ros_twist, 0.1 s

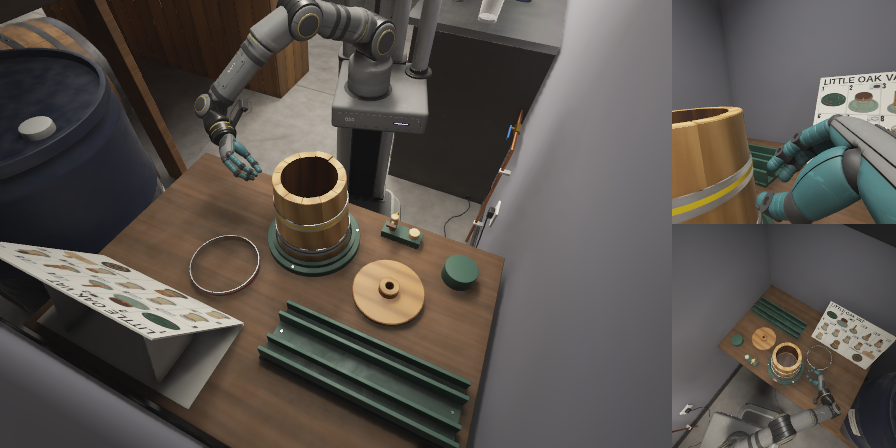R 506 -241 959, 28 80 -53, 95 -13 30, 19, tips 13 24 105, 20 55 106, 6 55 105. Base. Camera 1113 24 1557, -62 -7 -78, -13 99 2

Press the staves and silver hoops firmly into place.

twist: {linear: {x: 0.000, y: -0.001, z: -0.164}, angular: {x: 0.73, y: 0.50, z: -0.26}}
gripper: {position: 0.019}
thumb: {thumb_x: 0.000, thumb_y: 0.000, thumb_z: 0.000}
index: {index_x: 0.000, index_y: 0.000, index_z: 0.000}
middle: {middle_x: 0.000, middle_y: 0.000, middle_z: 0.000}
cmd_vel: {linear: {x: 0.000, y: 0.000}, angular: {z: 0.00}}
